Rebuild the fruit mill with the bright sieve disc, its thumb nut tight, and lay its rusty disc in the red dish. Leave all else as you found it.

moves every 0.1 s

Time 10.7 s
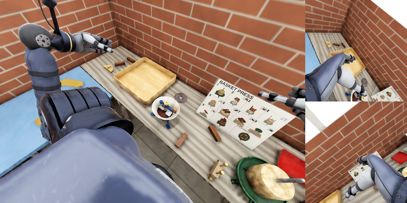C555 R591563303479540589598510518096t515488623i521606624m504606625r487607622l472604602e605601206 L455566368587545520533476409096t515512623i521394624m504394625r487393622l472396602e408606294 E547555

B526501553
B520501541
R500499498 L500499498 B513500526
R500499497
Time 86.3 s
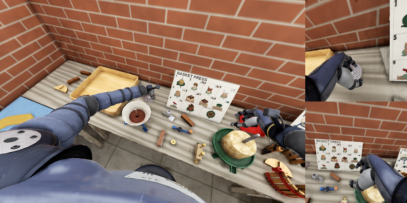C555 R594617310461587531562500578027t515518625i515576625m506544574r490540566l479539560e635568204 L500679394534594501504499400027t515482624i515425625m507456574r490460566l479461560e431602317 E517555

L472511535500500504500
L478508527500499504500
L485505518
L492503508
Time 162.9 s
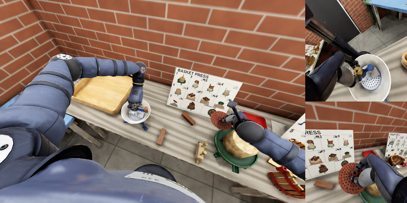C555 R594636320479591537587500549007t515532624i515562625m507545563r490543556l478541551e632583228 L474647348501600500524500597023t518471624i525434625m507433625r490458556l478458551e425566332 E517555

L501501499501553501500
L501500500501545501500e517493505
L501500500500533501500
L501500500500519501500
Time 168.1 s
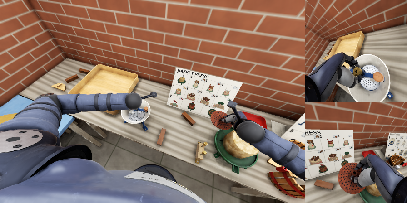C555 R594636320479591537587500549007t516532625i516563625m507545563r490543556l478541551e632583227 L474647347500600500539500408024t515471623i524433625m506432624r490460564l479461557e404591310 E517555

L500499500500503500500t503467486i498519494m499519493r500500497l500500498
L499499500500516500500t502476491i498515496m500516495r500500497l500500498
L499500500500530500500m500515495r500500497l500500498e474478493
L499500499500542500500t502473490m500515494r500500497l500499498
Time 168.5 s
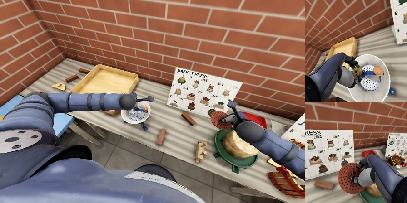C555 R594636320479591537587500549007t516532625i516563625m507545563r490543556l478541551e632583228 L474647347500600500508500400024t516472624i523434625m506433625r491460560l479460554e398587309 E517555

L498500499499550499500t502469487i498516495m500517493l500499498
L498500499499551499500t503465485i498518494m500519492r499499498l500499498
L498501499500549499500t503464483i498519493r499499498l500499498
L499500500500542499500e489471500
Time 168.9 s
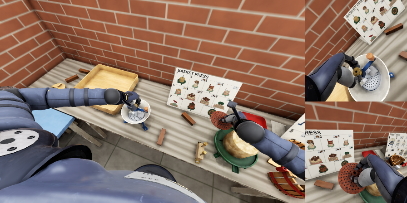C555 R594636320479591537587500549007t516532625i516563625m507545563r490543556l478541551e632583227 L474647347500600500439499421023t516471623i525435625m506433625r490459557l478459552e387574303 E517555

L499500500500534499500r500499499l500499499e497471508
L499500500500530500500t502466485i496516495e502474511
L499500501499528500500t501471489i496513496m499516494r500499499
L500500501499527500500t502470487i497515495m499517493r500499499e508484513
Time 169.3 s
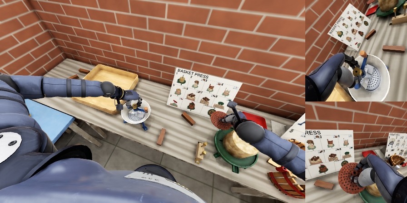C555 R594636320479591537587500549007t516532625i516563625m507545563r490543556l478541551e632583228 L473647347499600499410499456023t515471624i524434625m505433625r490458556l478458551e386563307 E517555

L499500501500526500500t502466485i497517494m500519492r500498499
L499500502500525500500t503464483i497518493m500520491
L500501502500526500500
L500500502500531500500t502464483
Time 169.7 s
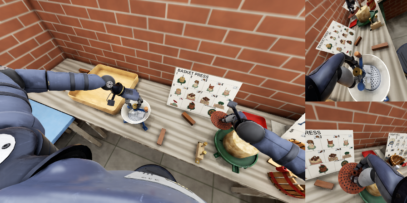C555 R594636320479591537587500549007t516532625i516563625m507545563r490543556l478541551e632583228 L473647347499600500401499488023t516471623i524435625m506433625r490457556l478458551e389561311 E517555

L500500502500536500500e515508513
L500500502499541500500
L501500502499547500500
L502500502499551500500e536508525
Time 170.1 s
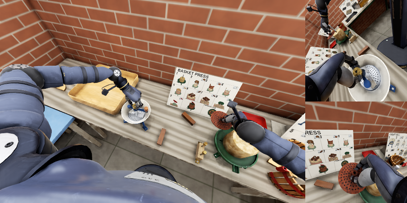C555 R594636320479591537587500549007t516532625i516563625m507545563r490543556l478541551e632583228 L473647347500600500417500556023t516471623i524434625m505433625r490457556l478458551e398565318 E517555

L502500502500553500500
L502500502500554500500t500464484m500519492e544505525
L503500501500554501500
L503500501500554501500e541499518
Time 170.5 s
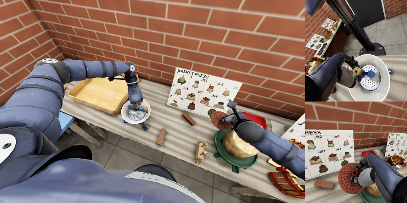C555 R594636320479591537587500549007t516532625i516563625m507545563r490543556l478541551e632583228 L473647348500600501482499598023t516471623i524434625m505433625r490457556l478458551e415567328 E517555

L503500501500554501500
L503500500500553501500e536496513
L504500499500553501500
L504500499500551501500
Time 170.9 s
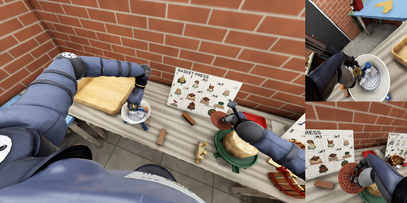C555 R594636320479591537587500549007t516532625i516563625m507545563r490543556l478541551e632583227 L474647348500600500558499582023t516471623i524434625m505433625r490457556l478458551e429565333 E517555

L503500499500541501500
L503500498500528501500t500465484e510494503
L502500498500514500500
hold
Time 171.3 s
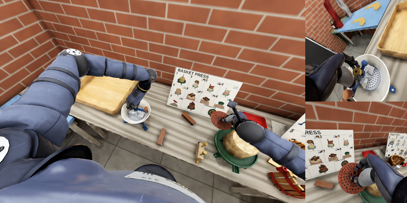C555 R594636320479591537587500549007t516532625i516563625m507545563r490543556l478541551e632583227 L474647348501600500582500557023t515471623i524434625m505433625r490457556l478458551e433562334 E517555

hold
L502499498t499476491i498512496m500513495
Lt500494498i500503499m500503499
Lt500501500i500499500m500499500
L502499498501498501500t500502500i500498500m500498500
L502499499501485501500t500503500i499497500m500497500
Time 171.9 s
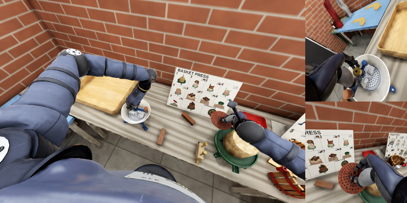C555 R594636320479591537587500549007t516532625i516563625m507545563r490543556l478541551e632583227 L474647348500600500581500558028t515473624i525432625m505430625r490457556l478458551e433562334 E517555

L501499499500469500500t500506500i499496500m500496500r500501501l500500501
L499500500500457500500t500506501i499495500m501496500r500502504l501502503e487508496
L498500501500451500500i500495500m501498500r500501503l500501503
L498500500500448500500i500498501m501500500r500502506l501502505e473505491
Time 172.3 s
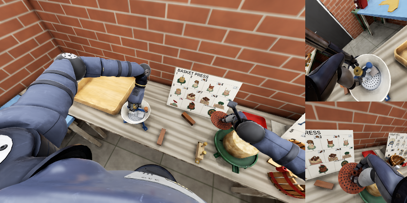C555 R594636320479591537587500549007t516532625i516563625m507545563r490543556l478541551e632583227 L474647348499600500535500594039t515479624i524425625m506426626r490458559l478459554e427566333 E517555

L498500500500447500500i500501500r500501504l500501503
L499500500500447499500r500500504l500500503e463501486
L499500499501447499500r500500502l500500502
L498500499501447500500r500500502
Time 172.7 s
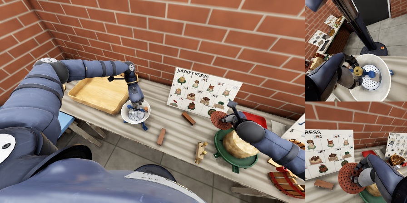C555 R594636320479591537587500549007t516532625i516563625m507545563r490543556l478541551e632583227 L474647348499600500456499590039t515480625i524426625m506427625r490459564l478460558e412566327 E517555

L498500498500447500500r500500502l500500501e458495476
L499500498500447499500r500500502l501500501
L499499498501449499500
L499499498501456499500e473490479
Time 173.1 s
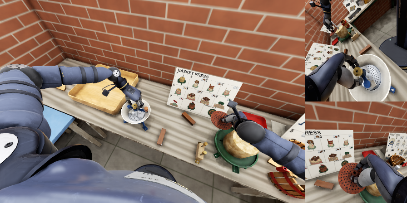C555 R594636320479591537587500549007t516532625i516563625m507545563r490543556l478541551e632583227 L473647348499600499409499541039t515480625i524426625m506427625r490459566l479460559e395564316 E517555

L500499498501463500500e483486487
L501500499500467500500
L501500499500470499500e492489494
L500500499500474499500
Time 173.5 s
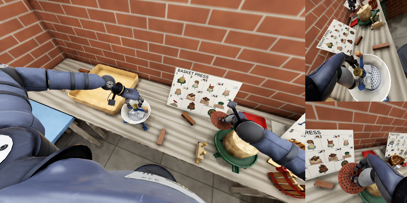C555 R594636320479591537587500549007t516532625i516563625m507545563r490543556l478541551e632583228 L473647347499600499401499486039t515480625i524426625m506427625r490459566l479460559e390559312 E517555

L500499498500476500500e493503492
L500500498500476500500
L500500499500473500500e491520486
L501500500500469500500e493528485
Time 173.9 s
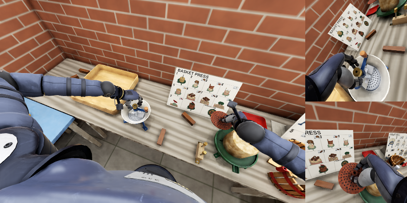C555 R594636320479591537587500549007t516532625i516563625m507545563r490543556l478541551e632583228 L474647347500600499416499446039t515480625i524426625m506427625r490459566l479460559e387563307 E517555

L500500500501466501500e497530487
L500499501501461501500
L501500501501454500500e513531501
L502500501501449500500
